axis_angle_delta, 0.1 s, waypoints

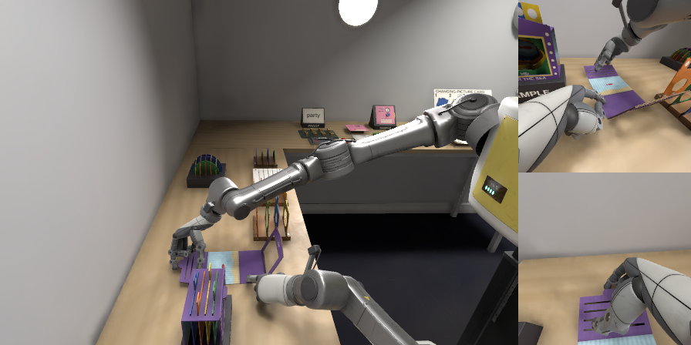R 882 -99 880, 0 58 -81, 93 -29 -20, 38, tips 12 13 134, 16 88 136, 7 47 81, -11 43 72. L 639 -47 858, -12 -64 -76, -99 8 9, 0, tips 27 -85 102, 31 -117 131, 6 -43 70, -10 -40 64. Base. Camera 712 522 1496, -4 -89 -46, -100 4 2

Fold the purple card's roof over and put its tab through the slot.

right position: -0.7 -0.1 -0.1; rotation: -0.15 -0.34 -0.93 2.5; gripper: 3.8; thumb: 0.0 0.1 0.0; index: 0.0 0.1 0.0; middle: 0.0 0.0 0.0; ring: 0.0 0.0 0.0
left position: -0.2 -0.1 -0.3; rotation: 0.09 0.97 -0.23 1.0; thumb: 0.0 0.0 0.1; index: -0.4 0.6 0.2; middle: 0.0 0.1 -0.1; ring: 0.0 0.0 0.0
base: 0.0 0.0 0.0
